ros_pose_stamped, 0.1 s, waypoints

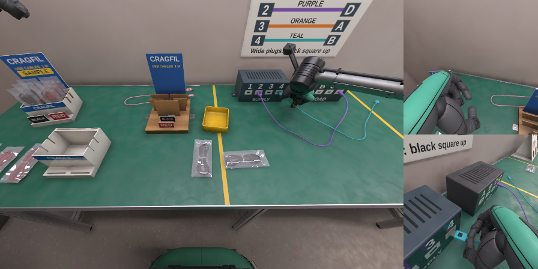R 673 -333 45, 43 14 -89, 31 -95 0, 0, tips 18 39 107, 19 50 108, 7 46 63, -10 44 56, -22 42 51. L 547 335 322, 26 -34 -90, -78 -63 1, 5, tips 17 -32 107, 18 -61 108, 6 -44 74, -10 -40 66, -22 -39 59. Base. Head 0 35. Camera 192 0 388, 65 0 -76, 0 -100 0
right_pose: {position: {x: 0.6728, y: -0.3331, z: 0.0451}, orientation: {x: -0.960, y: -0.154, z: -0.232, w: 0.035}}
right_gripper: {position: 0.0000}
right_thumb: {thumb_x: 0.0182, thumb_y: 0.0389, thumb_z: 0.1071}
right_index: {index_x: 0.0192, index_y: 0.0505, index_z: 0.1084}
right_middle: {middle_x: 0.0066, middle_y: 0.0455, middle_z: 0.0625}
right_ring: {ring_x: -0.0098, ring_y: 0.0435, ring_z: 0.0559}
right_little: {little_x: -0.0224, little_y: 0.0423, little_z: 0.0509}
left_pose: {position: {x: 0.5466, y: 0.3352, z: 0.3216}, orientation: {x: 0.881, y: -0.420, z: 0.197, w: 0.097}}
left_gripper: {position: 0.0048}
left_thumb: {thumb_x: 0.0173, thumb_y: -0.0325, thumb_z: 0.1068}
left_index: {index_x: 0.0180, index_y: -0.0611, index_z: 0.1081}
left_middle: {middle_x: 0.0064, middle_y: -0.0435, middle_z: 0.0741}
left_ring: {ring_x: -0.0100, ring_y: -0.0403, ring_z: 0.0661}
left_little: {little_x: -0.0215, little_y: -0.0389, little_z: 0.0593}
base: {forward: 0.0000, left: 0.0000, turn_left: 0.000}
head: {pan: -0.001, tilt: 0.618}

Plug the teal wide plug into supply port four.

right_pose: {position: {x: 0.6738, y: -0.3285, z: 0.0438}, orientation: {x: -0.966, y: -0.108, z: -0.233, w: 0.024}}
right_gripper: {position: 0.0001}
right_thumb: {thumb_x: 0.0185, thumb_y: 0.0493, thumb_z: 0.1009}
right_index: {index_x: 0.0222, index_y: 0.0395, index_z: 0.1004}
right_middle: {middle_x: 0.0066, middle_y: 0.0456, middle_z: 0.0627}
right_ring: {ring_x: -0.0099, ring_y: 0.0436, ring_z: 0.0559}
right_little: {little_x: -0.0221, little_y: 0.0422, little_z: 0.0510}
left_pose: {position: {x: 0.5464, y: 0.3360, z: 0.3201}, orientation: {x: 0.879, y: -0.423, z: 0.196, w: 0.097}}
left_gripper: {position: 0.0059}
left_thumb: {thumb_x: 0.0180, thumb_y: -0.0320, thumb_z: 0.1064}
left_index: {index_x: 0.0177, index_y: -0.0616, index_z: 0.1083}
left_middle: {middle_x: 0.0063, middle_y: -0.0437, middle_z: 0.0738}
left_ring: {ring_x: -0.0102, ring_y: -0.0402, ring_z: 0.0655}
left_little: {little_x: -0.0210, little_y: -0.0391, little_z: 0.0591}
base: {forward: 0.0000, left: -0.0005, turn_left: 0.000}
head: {pan: -0.007, tilt: 0.602}
